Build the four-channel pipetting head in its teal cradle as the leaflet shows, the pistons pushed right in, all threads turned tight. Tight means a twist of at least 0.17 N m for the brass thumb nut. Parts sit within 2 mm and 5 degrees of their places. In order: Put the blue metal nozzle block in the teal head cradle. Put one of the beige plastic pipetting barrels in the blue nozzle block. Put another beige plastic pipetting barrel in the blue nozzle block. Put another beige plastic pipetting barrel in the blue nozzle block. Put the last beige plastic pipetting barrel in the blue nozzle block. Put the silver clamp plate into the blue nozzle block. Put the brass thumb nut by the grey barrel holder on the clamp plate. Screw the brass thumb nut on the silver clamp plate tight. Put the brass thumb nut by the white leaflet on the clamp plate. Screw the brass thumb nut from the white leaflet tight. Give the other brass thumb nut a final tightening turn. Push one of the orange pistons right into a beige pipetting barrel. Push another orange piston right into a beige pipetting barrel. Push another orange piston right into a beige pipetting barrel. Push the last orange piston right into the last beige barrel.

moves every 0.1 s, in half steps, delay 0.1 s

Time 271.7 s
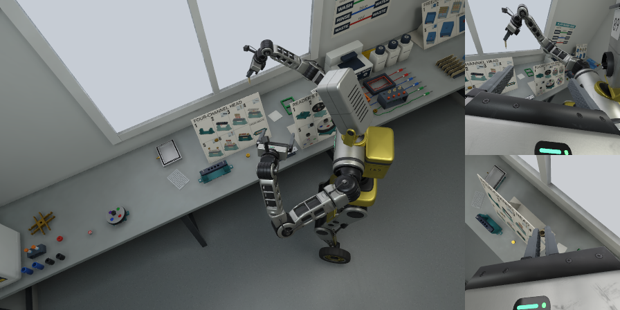C557 R474809572449585510521500598011e562808567 L510770443525525594597497475110e508821365

B515501557
B514501551
R500500502 B512500544
L500500502 B510500538
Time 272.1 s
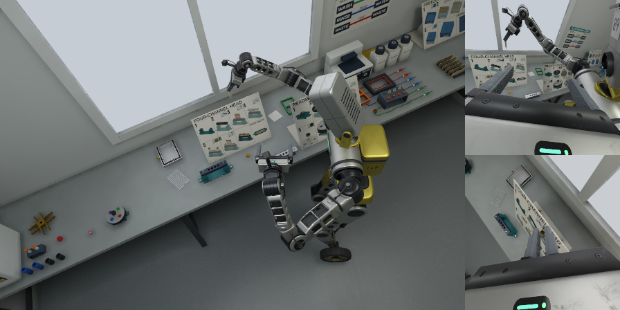C557 R449809550447585502504500600011e535809560 L505770428509525596600497492110e517821351

R503498504 B508500530
B506500522
B503500514
R502500502 L500500502 B501500507
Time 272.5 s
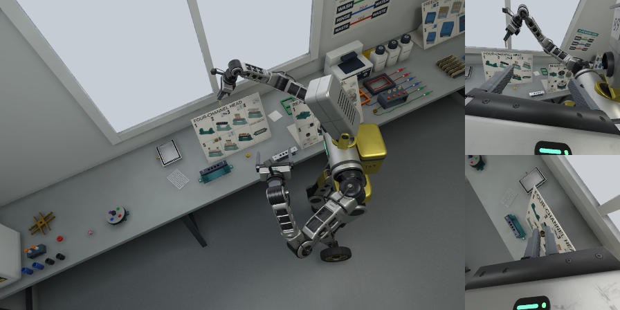C557 R438809539447585498496500600011e521809554 L504770422501525597600497500110e523821345

hold
R500500502
hold
hold
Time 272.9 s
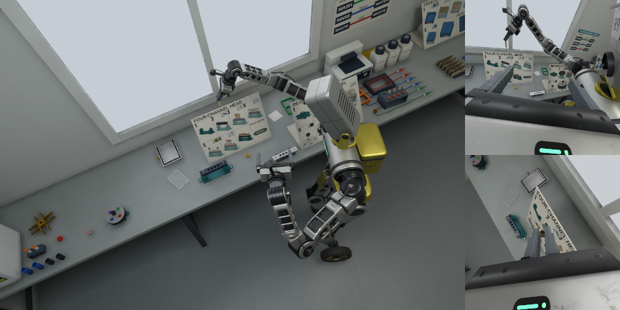C557 R437809537447585497495501600011e520809553 L504770421500525597600497501110e524821344

hold
B500500503
B500500513
B500500530
R499500496 B500500546
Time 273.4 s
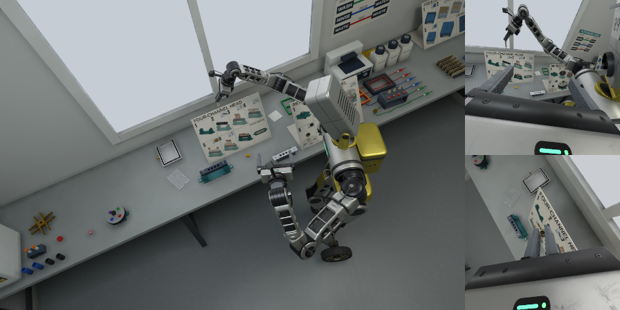C557 R436809535447585496494501600011e518809552 L504770420499525597600497502110e525821343

L501500496 B500500558
R499500496 B500500565
B500500567
B500500564
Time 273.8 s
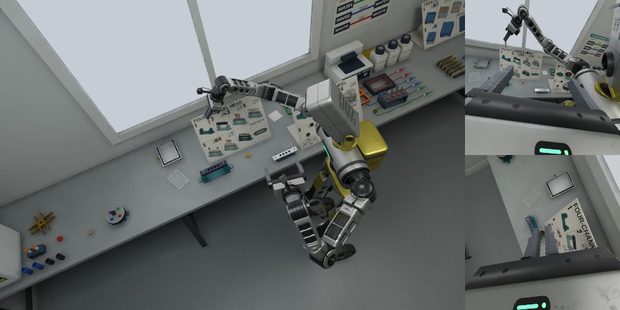C557 R422809504449585486475501597011e502809539 L511770404480525595598497521110e543821334

B500500555
B500500541
R501500504 B500500524
L498500502
